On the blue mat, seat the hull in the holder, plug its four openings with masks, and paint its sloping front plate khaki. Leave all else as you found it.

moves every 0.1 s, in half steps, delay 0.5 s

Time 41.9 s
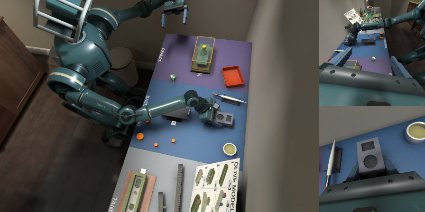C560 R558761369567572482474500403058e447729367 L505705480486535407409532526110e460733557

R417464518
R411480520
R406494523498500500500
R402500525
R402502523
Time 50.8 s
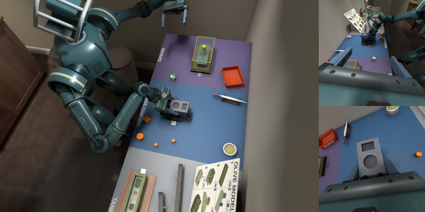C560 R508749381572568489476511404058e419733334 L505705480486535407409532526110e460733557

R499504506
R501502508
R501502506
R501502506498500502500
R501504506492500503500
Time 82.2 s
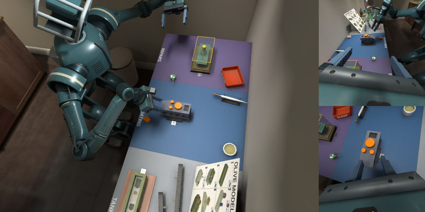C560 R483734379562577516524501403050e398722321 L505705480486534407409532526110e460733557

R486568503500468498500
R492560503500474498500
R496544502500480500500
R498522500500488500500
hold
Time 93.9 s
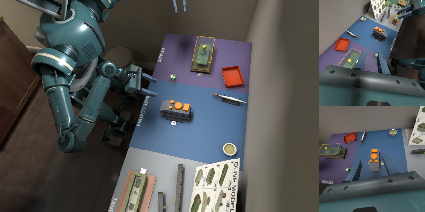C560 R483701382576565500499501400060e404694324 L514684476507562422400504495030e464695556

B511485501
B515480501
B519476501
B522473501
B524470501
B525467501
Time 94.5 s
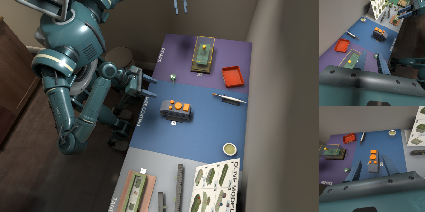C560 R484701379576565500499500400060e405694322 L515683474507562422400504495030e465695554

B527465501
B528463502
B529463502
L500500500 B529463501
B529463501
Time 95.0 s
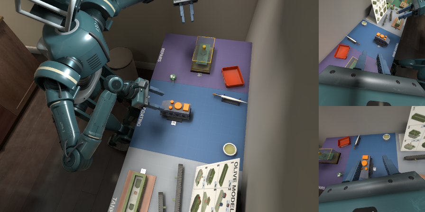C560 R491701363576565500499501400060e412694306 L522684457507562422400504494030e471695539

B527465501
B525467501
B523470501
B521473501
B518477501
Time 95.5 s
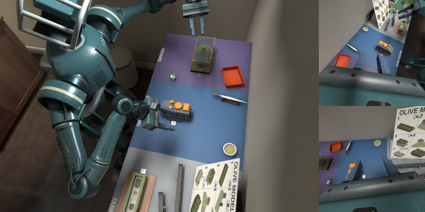C560 R503701338576565500500501400060e425694279 L533683433507562422400504494030e482695512

B515481501
B512486501
B508490500
hold
hold
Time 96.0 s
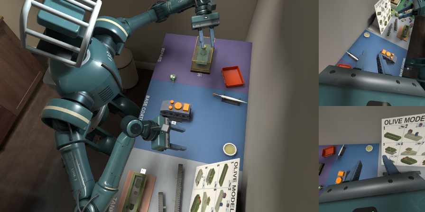C560 R511701320576565501500501400060e433694261 L541684415508562422400504493030e490695494

hold
hold
hold
hold
hold
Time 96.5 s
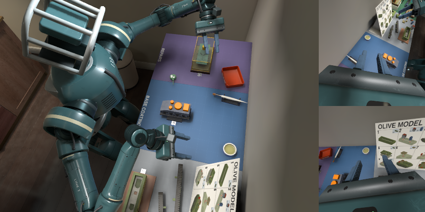C560 R513701315576565501500501400060e435694255 L543684409508562422400504493030e492695488

L504512500504494504500
L508526497509488507500
L512542495515484511500
L516552495519478514500
L518556494520476518500
L518558494522476518500
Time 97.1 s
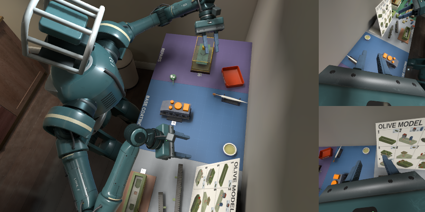C560 R513701315576565501500501400060e435694256 L543683410508562422400504493030e492695489

L516560495522474516500
L516558495522474516500
L516558495522476518500
L516558495522476518500
L516558495522474516500
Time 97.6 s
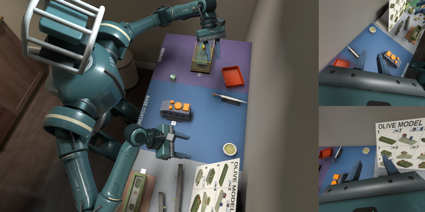C560 R513701315576565501500501400060e435694256 L547696409512575435403494475030e494695486

L514558497522474516500
L514558497522474518500
L514556495522474518500
L514556495522474516500
L514556495522476516500
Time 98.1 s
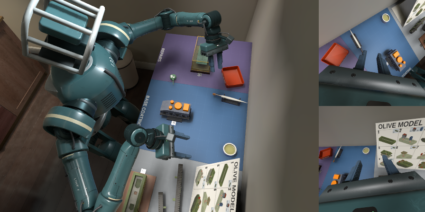C560 R513701315576565501500501400060e435694256 L551712407512589455414487451030e499696480

L514556495520476516500
L512556495520476516500
L512554495522476516500
L512554495522474516500
L512554495522474516500
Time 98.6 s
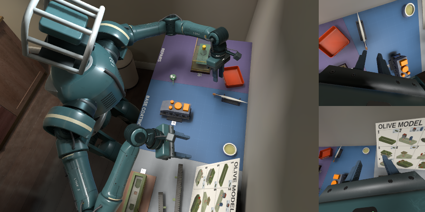C560 R513701315576565501500500400060e435694256 L555728406506597477431487429030e504698470

L510552495520476516500
L508542495517482514500
L506530497513486509500
L504514498506492503500
hold
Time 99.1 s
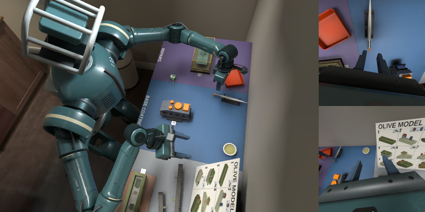C560 R513701315576565501500500400060e435694256 L558743405493600496451493413030e509700456

L500500500
hold
L500504500
L504514502
L507528505
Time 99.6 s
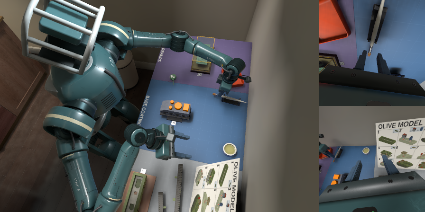C560 R513701315576565501500501400060e435694256 L559751404484598507463500407030e510700447

L507540505
L506544501498502500500
L502538500
L500528500
L500514500
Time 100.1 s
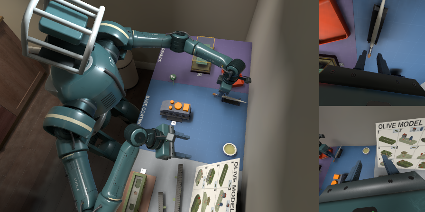C560 R513701315576565501500501400060e435694256 L560754404484598507463500407030e510701447

hold
hold
L500500502500500500470
hold
L500500500
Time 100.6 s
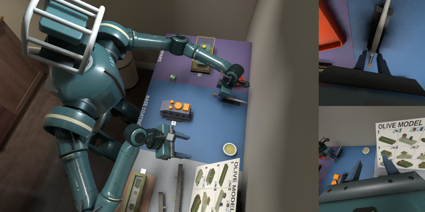C560 R513701315576565501500501400060e435694256 L561762405484598506462499407030e509704445

hold
hold
hold
hold
hold
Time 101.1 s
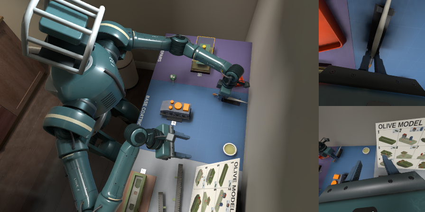C560 R513701315576565501500501400060e435694256 L561763405484599506462499407011e509704445

L500486498500500498500
L502470498498502496500
L501456494491506491500
L501450488485512487500
L500456478480516482500
L499466468476518480500
L496480458476518478500
L493490450476518478500
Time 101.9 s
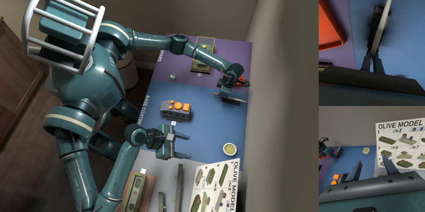C560 R513701315576565501500501400060e435694256 L561760404485599505462499408010e509703447

L491498447476518478500
L491498447474518478500
L491496443474518478500e483530512
L491496443476518478500
L491498443476518478500
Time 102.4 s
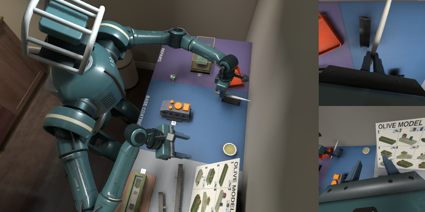C560 R513701315576565501500501400060e435694255 L560749396503599486446489416010e507704458

L491498445476518478500
L489496445476518478500
L489494445476518476500
L489494445476518476500
L487496445474518478500
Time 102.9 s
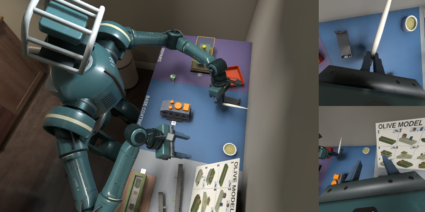C560 R513701315576565501500501400060e435694255 L557749381518591461430484430010e503711461

L487494445474518478500
L487494445476518478500
L487494445476518478500
L487494445476518478500
L487494447476516478500
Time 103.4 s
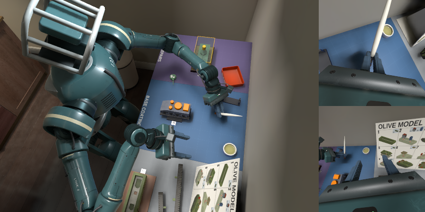C560 R513701315576565501500501400060e435694256 L554747366527574438417486447010e498718461

L485494449478516478500
L486496459482514482500
L491496471487510487500
L497498484491506495500
hold
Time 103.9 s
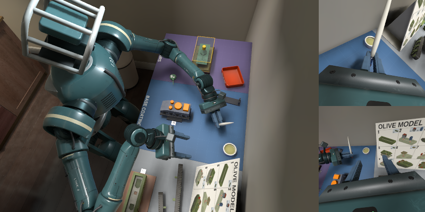C560 R513701315576565501500501400060e435694256 L551746351527552419407493464010e495725457

hold
hold
hold
L511502487
L525502472
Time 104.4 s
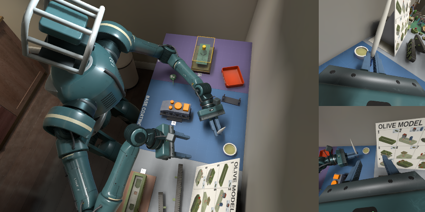C560 R513701315576565501500501400060e435694256 L548745342524537410403500474010e494727454

L538504456
L546506450
L546510450
L544514454
L529526469
L514536483
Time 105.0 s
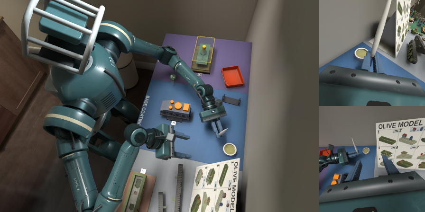C560 R513701315576565501500500400060e435694256 L552745338524538410403500474010e496726447

L506536495
L502530500
L500516500
hold
L498500500
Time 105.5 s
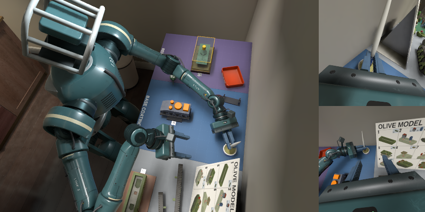C560 R513701315576565501500501400060e435694256 L561749327524537410403500474010e498724432

hold
hold
hold
L500484502
L498466502
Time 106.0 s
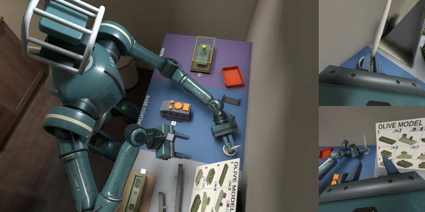C560 R513701315576565501500501400060e435694256 L562755327524537411404500474010e497726429

L485450511502504500500
L466442519504510500500
L447438533504516500500
L430440543504520500500
L424442547506520499500
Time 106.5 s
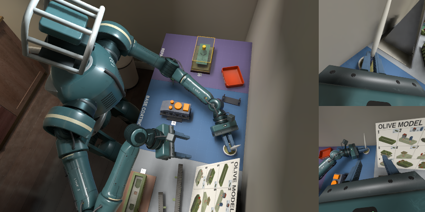C560 R513701315576565501500501400060e435694256 L562752327525537411404500474010e498725431

L422444547506522499500
L420448550506522499500
L416454552506522501500
L415468554506522501500
L413484556506522499500
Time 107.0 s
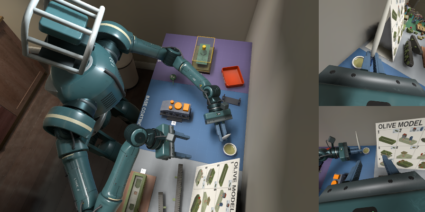C560 R513701315576565501500501400060e435694256 L547736336513541410401502487010e500721449

L409496559506522499500
L405500561506524499500
L407504559506524499500
L409510559506522501500
L407516561506522501500
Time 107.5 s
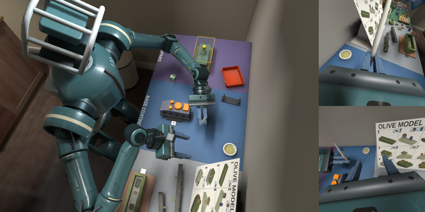C560 R513701315576565501500501400060e435694256 L525726351496547412400502506010e497717466

L407518561508522499500
L409518559508522499500
L417518554506520499500
L432516546504518500500
L449512535502514502500
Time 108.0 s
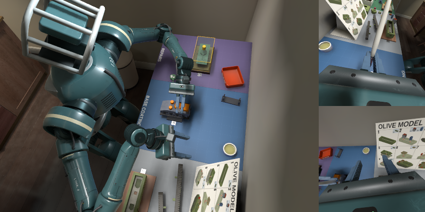C560 R513701315576565501500501400060e435694256 L503727366481551416403501523010e490714479

L472506519502508502500
hold
hold
hold
L501510490
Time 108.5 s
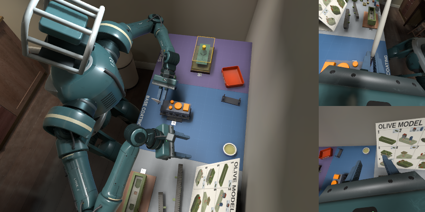C560 R513701315576565501500501400060e435694255 L480732381466556424409500541010e479709494

L502520480
L504528474
L504528476
L504524482
L505516489
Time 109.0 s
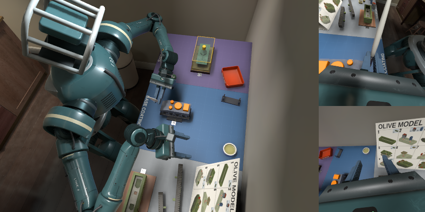C560 R513701315576565501500501400060e435694256 L479732382465556425409500542010e478708495

L506512495
L504510500
L504510500
hold
hold
